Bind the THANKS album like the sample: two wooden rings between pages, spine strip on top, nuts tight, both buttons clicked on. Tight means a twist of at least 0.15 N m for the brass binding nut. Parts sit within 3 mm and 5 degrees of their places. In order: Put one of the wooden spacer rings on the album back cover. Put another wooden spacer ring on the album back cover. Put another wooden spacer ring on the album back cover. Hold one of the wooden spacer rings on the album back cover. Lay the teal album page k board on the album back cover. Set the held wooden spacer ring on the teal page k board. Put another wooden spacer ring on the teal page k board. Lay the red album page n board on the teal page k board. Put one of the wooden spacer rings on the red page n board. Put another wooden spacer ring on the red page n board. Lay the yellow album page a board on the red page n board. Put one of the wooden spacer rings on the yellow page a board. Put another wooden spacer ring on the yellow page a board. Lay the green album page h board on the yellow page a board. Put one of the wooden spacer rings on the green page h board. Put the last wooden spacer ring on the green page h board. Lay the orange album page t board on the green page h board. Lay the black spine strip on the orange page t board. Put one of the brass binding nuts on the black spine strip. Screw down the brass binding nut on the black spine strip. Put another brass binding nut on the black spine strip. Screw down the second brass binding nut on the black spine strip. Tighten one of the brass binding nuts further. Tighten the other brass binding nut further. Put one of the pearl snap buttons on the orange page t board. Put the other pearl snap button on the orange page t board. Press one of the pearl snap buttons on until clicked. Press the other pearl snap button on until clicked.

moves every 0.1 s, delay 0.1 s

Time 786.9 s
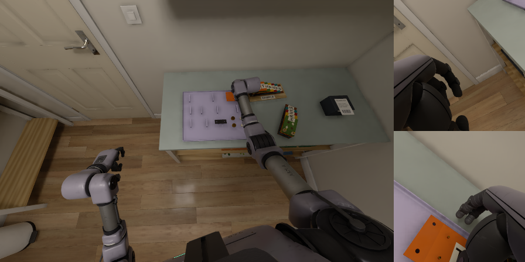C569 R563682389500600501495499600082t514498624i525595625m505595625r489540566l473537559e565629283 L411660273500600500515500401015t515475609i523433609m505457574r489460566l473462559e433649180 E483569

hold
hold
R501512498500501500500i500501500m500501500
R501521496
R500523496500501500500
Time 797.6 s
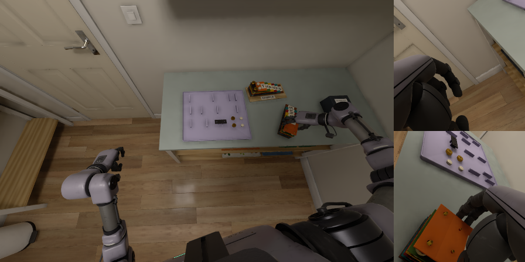C569 R642680327502600507410498543070t514505624i524590625m505590625r488543556l472540550e641595249 L411660273500600500515500401015t515475609i523433609m505457574r489460566l473462559e433649180 E483569

R500501501t502515500
hold
R500501501
hold
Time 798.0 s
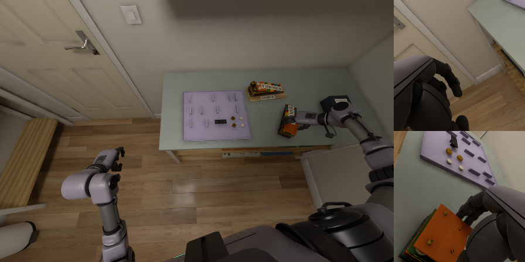C569 R642680328502600507410498543070t515505624i524590625m505590625r488543556l472540550e640596249 L411660273500600500515500401015t515475609i523433609m505457574r489460566l473462559e433649180 E483569

R500501500
R499501499
hold
hold
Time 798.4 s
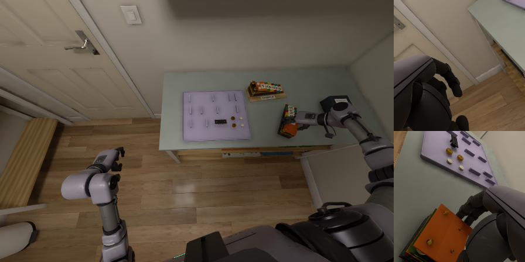C569 R642681327502600507410498543070t515505624i524590625m505590625r488543556l472540550e640596249 L411660273500600500515500401015t515475609i523433609m505457574r489460566l473462559e433649180 E483569

R500501500
hold
R500502501
R501502501
R500503500
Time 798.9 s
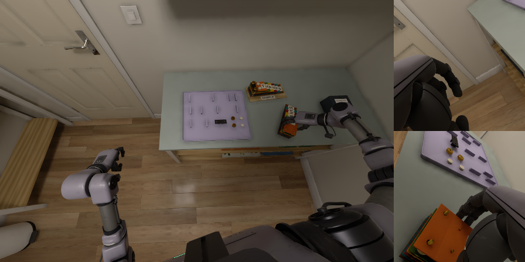C569 R642681328502600507410498543070t515505624i524590625m505590625r488543556l472540550e640597249 L411660273500600500515500401015t515475609i523433609m505457574r489460566l473462559e433649180 E483569

R500502500
R500502500
hold
hold
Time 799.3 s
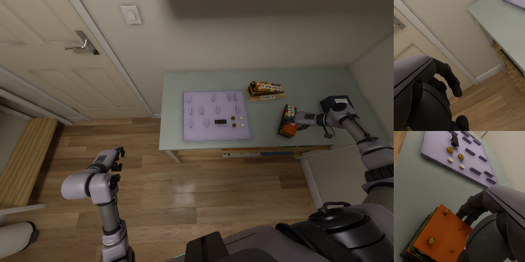C569 R642682328502600507410498543070t515505624i524590625m505590625r488543556l472540550e639598249 L411660273500600500515500401015t515475609i523433609m505457574r489460566l473462559e433649180 E483569

hold
Rt500507500i500497500m500496500
Rt499500500i500499500m500499500
R500499500t500499500i500501500m500501500
hold
Rt501500500i500501500m500501500
Rt500499500i500501500m500501500
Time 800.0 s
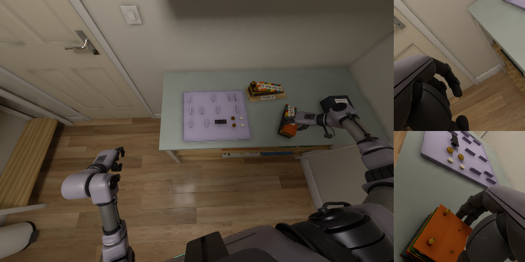C569 R642682328502600507410499543074t515503624i525591625m505591625r488543556l472540550e640598249 L411660273500600500515500401015t515475609i523433609m505457574r489460566l473462559e433649180 E483569

Rt500495500i500505500m500505500
Rt500491500i501508500m500508500r500498505l500499504
Rt500493500r500497506l501497505
Ri500503500r500497507l501498506
